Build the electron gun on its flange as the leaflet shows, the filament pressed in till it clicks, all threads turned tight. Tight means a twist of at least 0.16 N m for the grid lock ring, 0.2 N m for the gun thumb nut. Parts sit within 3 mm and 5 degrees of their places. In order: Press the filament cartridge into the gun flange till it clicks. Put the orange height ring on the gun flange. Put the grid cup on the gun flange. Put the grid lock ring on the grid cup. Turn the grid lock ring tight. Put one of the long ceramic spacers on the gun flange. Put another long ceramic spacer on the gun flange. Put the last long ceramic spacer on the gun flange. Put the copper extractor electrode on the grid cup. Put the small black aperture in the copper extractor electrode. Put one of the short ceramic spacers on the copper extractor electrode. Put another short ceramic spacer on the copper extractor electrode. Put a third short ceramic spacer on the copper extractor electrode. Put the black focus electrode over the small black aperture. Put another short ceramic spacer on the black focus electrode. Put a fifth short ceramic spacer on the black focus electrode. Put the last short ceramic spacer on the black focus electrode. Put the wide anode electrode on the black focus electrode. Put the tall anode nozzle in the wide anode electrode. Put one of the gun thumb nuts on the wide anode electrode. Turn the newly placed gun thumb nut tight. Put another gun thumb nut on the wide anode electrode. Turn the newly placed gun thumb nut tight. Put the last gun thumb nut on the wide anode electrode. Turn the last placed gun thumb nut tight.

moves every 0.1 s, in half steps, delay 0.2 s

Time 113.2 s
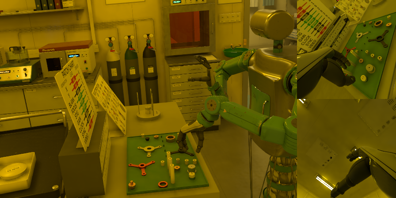C518 R552584631407463494536407502096t515488623i521606624m504606625e608605700 L532635513500600500590500456033t515477624i524429626m506428625e602597449

L501540498
L500564500
L500576500
L501564498
L500542497
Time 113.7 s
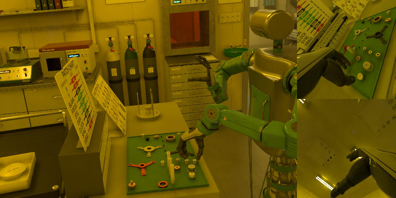C518 R552584631407463494536407502096t515488623i521606624m504606625e608605700 L532647513500600500590500456033t515477624i524429626m506428625e604601449

L500520500
L500506500
hold
hold
L500510500
L500520503
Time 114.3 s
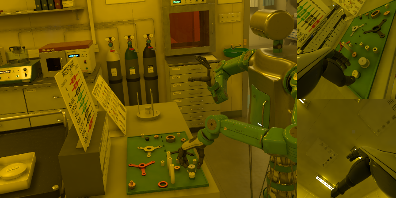C518 R552584631407463494537407502096t515488623i521606624m504606625e608605700 L532653513500600500590500456033t515477624i524429626m506428625e605603450

L500532503
L500538503500502500500
L500530500
L500520500500500500500
hold
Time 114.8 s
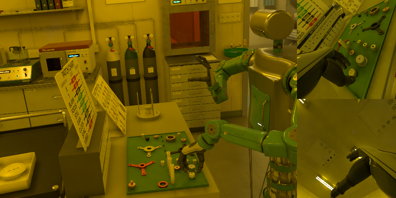C518 R552584631407463494536407502096t515488623i521606624m504606625e608605700 L532660513500600500589500455033t515477624i524429626m506428625e605606451

hold
hold
Lt500495500i500506500m500505500
hold
Lt500495500i500506500m500505500
Lt500496500i500506500m500505500
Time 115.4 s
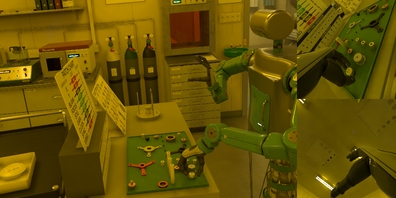C518 R552584631407463494537407502096t515488623i521606624m504606625e608605700 L532662513500600500589500455029t515475624i524432626m506431625e605607451

Lt500496500i500506500m500505500
Lt500496500i500506500m500505500
Lt500499499i500502499m500501499
L501502498t500493498i499504498m500503498
Lt501487496i499506497m500505497
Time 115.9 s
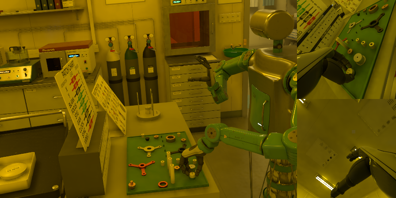C518 R552584631407463494537407502096t515488623i521606624m504606625e608605700 L532661513500600500589500455018t515471625i524439626m506437626e605607451

L500500500t501484495i498508497m500507497
L500486500
L499470504
L491452524500498500500t501490497
L483442548m500505499
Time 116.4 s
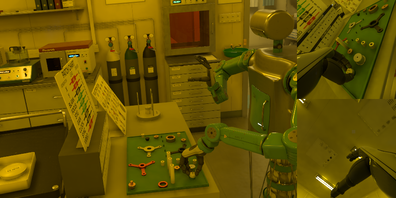C518 R552584631407463494537407502096t515488623i521606624m504606625e608605700 L532660513500600500589500455007t516463622i523443624m506439624e605606451

L477448571500496500500i500505499e442498538
L473462583500494500500t501491497
L471468589500492500500t501490497i499505499m500506498
L471470589500494500500i499504499
L473472583500494500500t500496499i499503499m500503499
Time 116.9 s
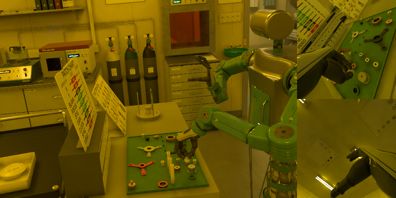C518 R552584631407463494537407502096t515488623i521606624m504606625e608605700 L526647532500600500591500460000t516457621i523446623m506444623e590606462

L478476570t499509504i501497502m500497503
L487486539499498502500t499506504i501500502m500500503
L496496512t499503503i501501501m500501502
Lt500497501i500505500m500505500
L500500500500500500500t500495500m500505500
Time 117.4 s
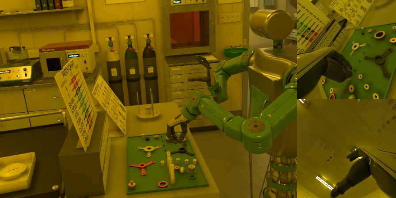C518 R552584631407463494536407502096t515488623i521606624m504606625e608605700 L521642546500600499593500462002t515462624i524446626m506445625e580607474

Lt501495498i499503499m500502499
Lt501489496i499506498m500505497
Lt501489496
Lt500497500i500502500m500502500
hold
